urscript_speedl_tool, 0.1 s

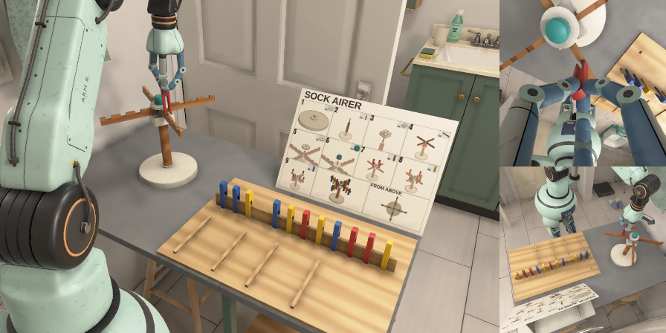R -217 409 1007, -6 100 -3, 86 3 -51, 7, tips 0 -13 147, 8 5 145, -11 7 147. Base. Camera 1540, 0 55 83, 100 0 0

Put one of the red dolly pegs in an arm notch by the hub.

speedl(in_tool([0.002, 0.007, 0.044, 0.00, 0.00, 0.00]), a=5)
rq_move(255)
set_thumb([0.000, 0.000, 0.000])
set_index([0.000, 0.000, 0.000])
set_middle([0.000, 0.000, 0.000])
set_base([0.000, 0.000, 0.00])
